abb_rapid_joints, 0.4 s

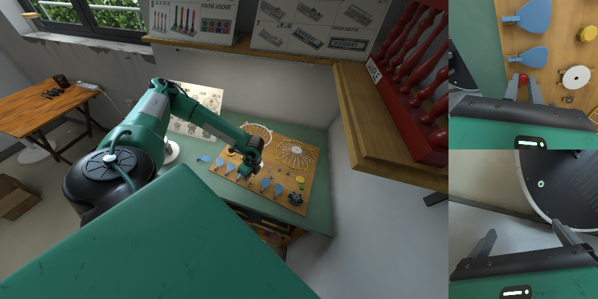R joints -52 10 -5 78 8 -26 44, -81 -305 435, 0 1 -100, 64 77 1, 110. L joints 75 56 -107 115 -112 68 158, 464 269 822, 0 1 -100, 100 5 0, 19. Torso joints 684. Base. Head 46 49. Camera 106 57 1472, 46 47 -75, 72 -70 0
T_ROB_R: MoveAbsJ [-51.6,10.4,-4.8,78.4,7.6,-26.0,43.8], vmax, fine, tool0;
T_ROB_R: g_MoveTo 110.0;
T_ROB_L: MoveAbsJ [75.3,55.5,-107.1,115.4,-111.7,68.1,158.5], vmax, fine, tool0;
T_ROB_L: g_MoveTo 19.0;
Set_torso [683.9];
Set_base [0.0,0.0,0.0];
Set_head [45.9,48.6];

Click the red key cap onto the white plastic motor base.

T_ROB_L: MoveAbsJ [78.1,70.0,-106.7,123.6,-110.2,69.7,163.6], vmax, fine, tool0;
T_ROB_L: g_MoveTo 0.1;
Set_base [0.1,-0.1,0.0];
Set_head [45.8,48.6];
